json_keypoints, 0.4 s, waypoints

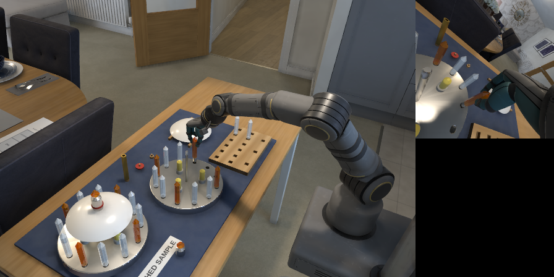R 579 -6 941, 0 0 -100, 96 -27 0, 5, tips 13 28 104, 13 54 105, 6 37 56. Base. Camera 143 774 1607, 36 -72 -59, -88 -47 4
{"arm": {"points": [578.9, -6.2, 1060.9, 567.1, -2.6, 940.9, 591.3, -9.4, 940.9], "thumb": [12.6, 27.7, 104.5], "index": [12.7, 53.8, 105.1], "middle": [5.8, 37.1, 56.5]}, "base": [0.0, 0.0, 0.000]}

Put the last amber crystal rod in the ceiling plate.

{"arm": {"points": [579.0, -6.6, 1053.4, 569.7, -3.7, 933.4, 589.0, -9.1, 933.5], "thumb": [12.8, 31.6, 103.4], "index": [13.0, 49.7, 104.1], "middle": [5.7, 37.1, 55.8]}, "base": [-0.1, -0.1, 0.000]}
